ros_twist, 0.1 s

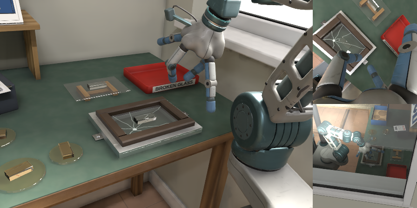R 478 5 925, 36 17 -92, 15 -98 -12, 28, tips 0 -24 157, 124 0 138, 0 23 157, -124 0 138. Camera -89 386 1203, 77 -43 -47, -45 -89 8

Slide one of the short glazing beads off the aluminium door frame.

twist: {linear: {x: 0.006, y: 0.024, z: -0.058}, angular: {x: 0.02, y: 0.18, z: -0.03}}
gripper: {position: 0.029}
thumb: {thumb_x: 0.000, thumb_y: 0.000, thumb_z: 0.000}
index: {index_x: 0.000, index_y: 0.000, index_z: 0.000}
middle: {middle_x: 0.000, middle_y: 0.000, middle_z: 0.000}
ring: {ring_x: 0.000, ring_y: 0.000, ring_z: 0.000}
